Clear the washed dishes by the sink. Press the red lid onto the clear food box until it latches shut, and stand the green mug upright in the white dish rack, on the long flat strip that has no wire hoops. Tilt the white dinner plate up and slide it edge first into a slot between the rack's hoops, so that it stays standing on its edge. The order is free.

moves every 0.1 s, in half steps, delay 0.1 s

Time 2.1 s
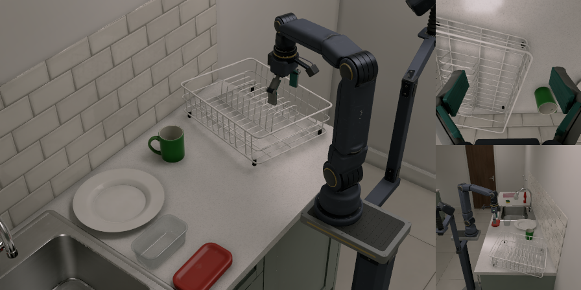C540 R538774635500600500438500422096e574710570

hold
R488502504500496500500
R471508506500492500500
R447516512500484500500
R422522519500476500500
R404528524500472500500
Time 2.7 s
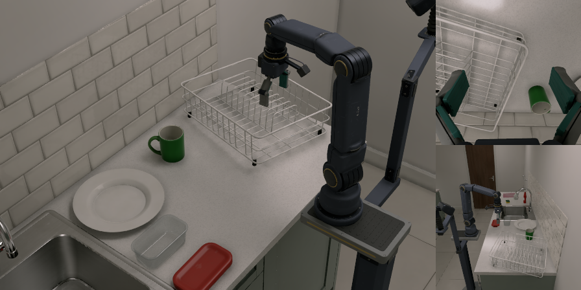C540 R529776637500600500445500416096e571710574

R397534525500470500500
R393540528500468502500
R393544528500468502500
R395546527500468502500
R395550525502468502500
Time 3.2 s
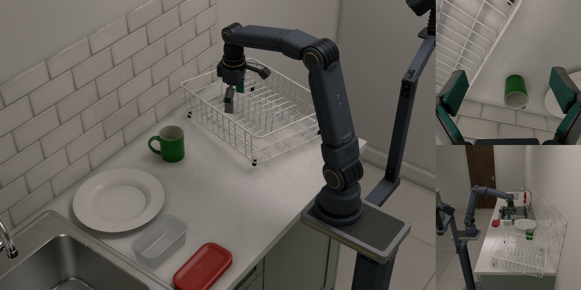C540 R501786644501600499472500404096e555714592

R397552525502470502500
R399554527500470502500
R399558527500470502500
R400560524502470502500
R406558524502472502500
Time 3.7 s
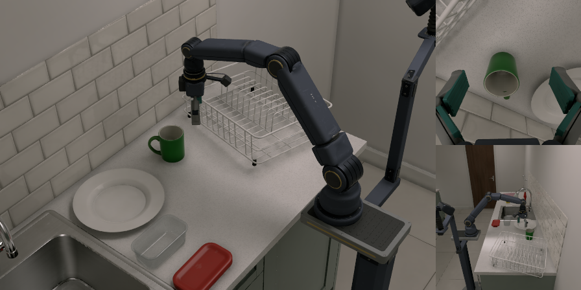C540 R473801651501600499500499400096e534729608

R414556522500474502500
R432546518500480502500
R455532512502486502500
R475518508502492502500
R491506505
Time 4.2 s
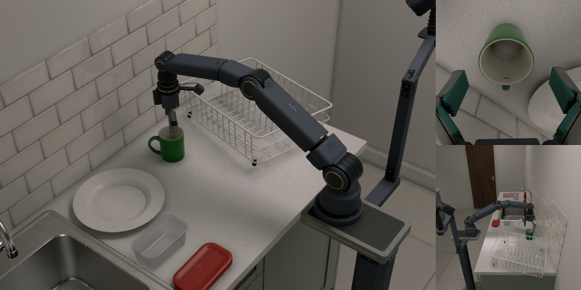C540 R455813655500600500519500402096e518750615

hold
R500500500
hold
R500510500
R500524500
R500544500
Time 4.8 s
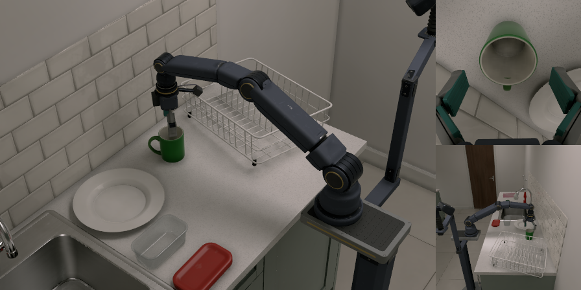C540 R454815655500600500520500402096e517752615

R500560500500500500468
R502558500
R502544502
R500526502
hold
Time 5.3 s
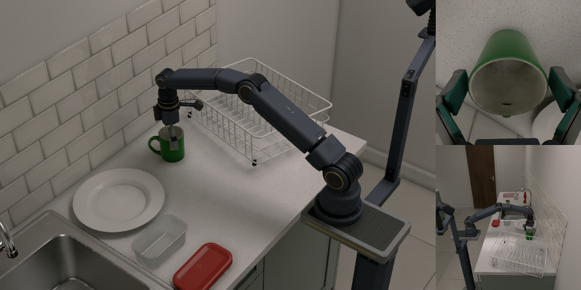C540 R454829656500600500520500402091e516755617

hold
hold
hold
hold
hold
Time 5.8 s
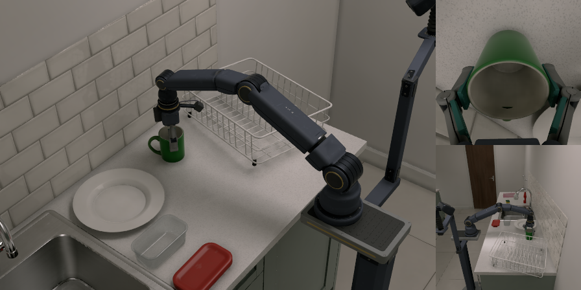C540 R454829656500600500520500402077e516755617

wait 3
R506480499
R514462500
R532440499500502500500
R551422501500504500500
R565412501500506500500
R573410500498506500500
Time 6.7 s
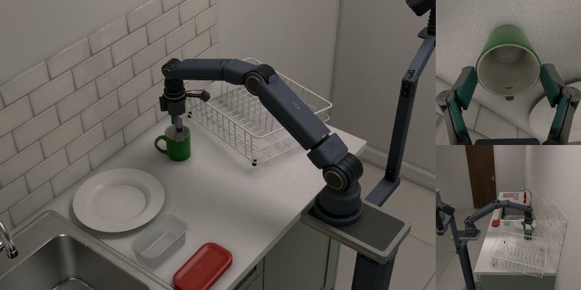C540 R461817656500600501518501402078e522745615

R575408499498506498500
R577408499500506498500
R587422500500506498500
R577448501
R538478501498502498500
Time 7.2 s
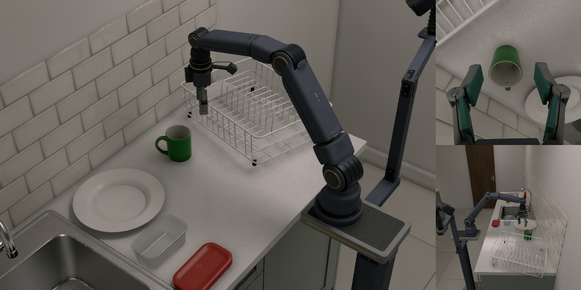C540 R482793656499600501512501401064e540726608

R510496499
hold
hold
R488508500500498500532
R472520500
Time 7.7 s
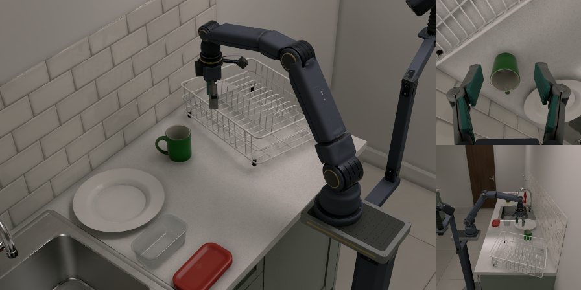C540 R487790656500600500511500401064e543724607

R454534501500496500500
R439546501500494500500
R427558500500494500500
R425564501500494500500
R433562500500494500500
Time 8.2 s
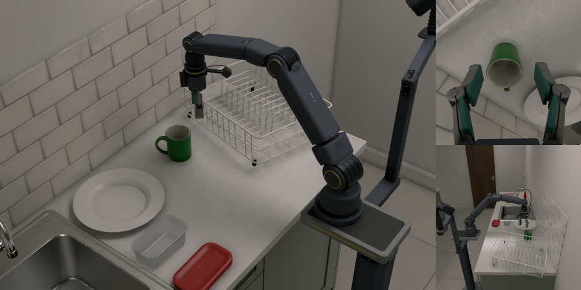C540 R474800656500600499516499401064e533733612

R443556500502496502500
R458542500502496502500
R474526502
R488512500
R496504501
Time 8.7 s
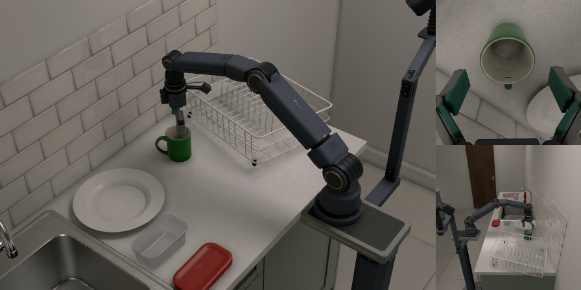C540 R460813656500600500520500402096e522745615

hold
hold
R500514500
R500532502
R502552502
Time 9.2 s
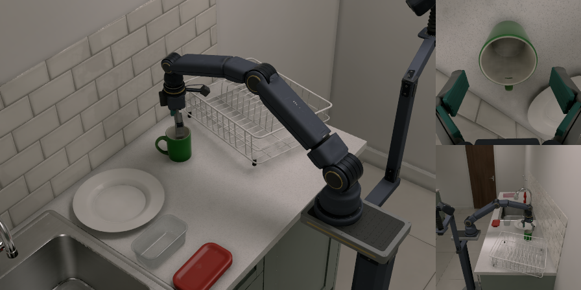C540 R459816656500600500520500402096e521746615

R502562500500500500468
R500554500
R500536500
R500516500
R500506500
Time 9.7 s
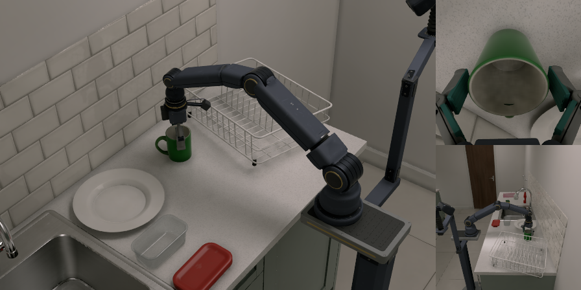C540 R460829656500600500519500402087e520750617

hold
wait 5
R500502500
hold
hold
R504486501
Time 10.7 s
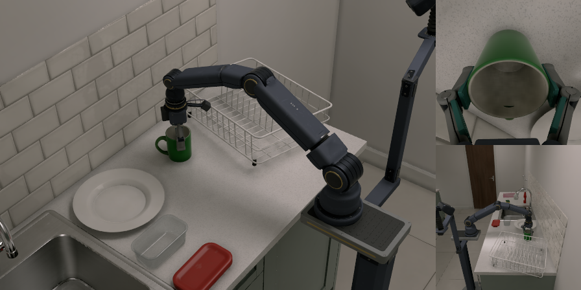C540 R460829656500600500520500402076e519750617

R512466500
R526440500500502500500
R540418500500504500500
R551404501500506500500
R559400500
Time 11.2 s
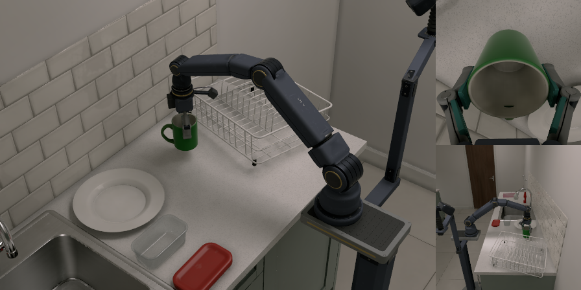C540 R467815656500600500518500402076e525742615

R561398499500504500500
R564402499500506500500
R581422498500508500500
R599444500500508500500
R611468500498508498500
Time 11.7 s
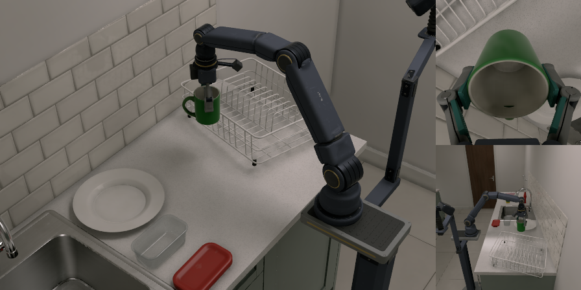C540 R486791656499600501512501401076e540726608

R615486500498508498500
R617498501500510498500
R613510500500510498500
R589544499500506498500
R557578500500504500500
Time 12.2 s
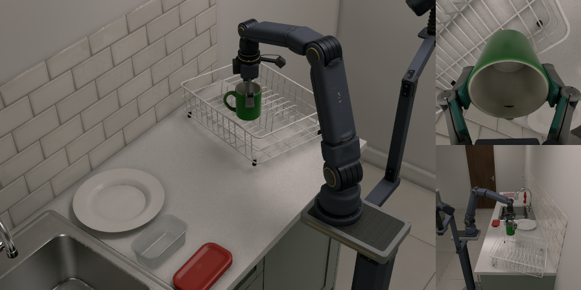C540 R517790656500600500503500400076e558715597

R526594500
R508592499
R502570500
R500542500
R498518500
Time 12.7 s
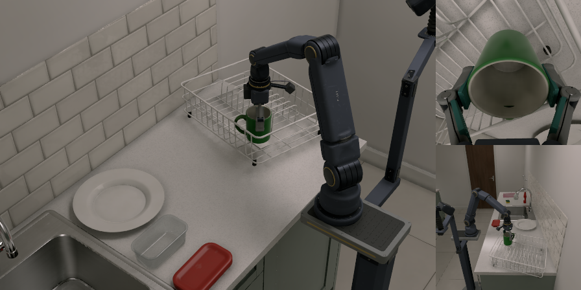C540 R522813656500600500502500400076e557717602

hold
R500500500
hold
R500500500
R500510500
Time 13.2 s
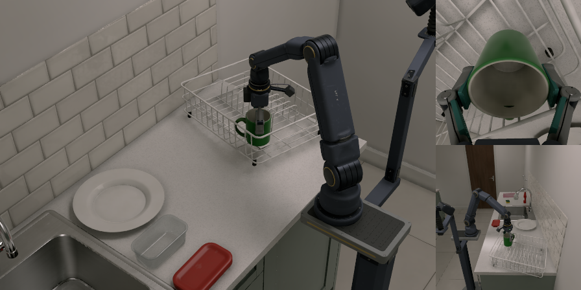C540 R522814656500600500502500400076e557718603

R500522500500500498500
R502524500
R500520500
R500518500
R500516500
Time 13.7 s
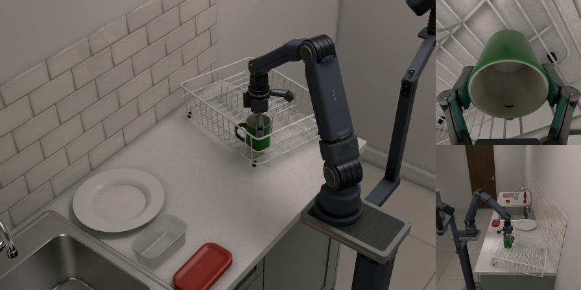C540 R522820656501600500502500400076e555719605

R500514500
R500514500500500500519
R500508500
hold
hold
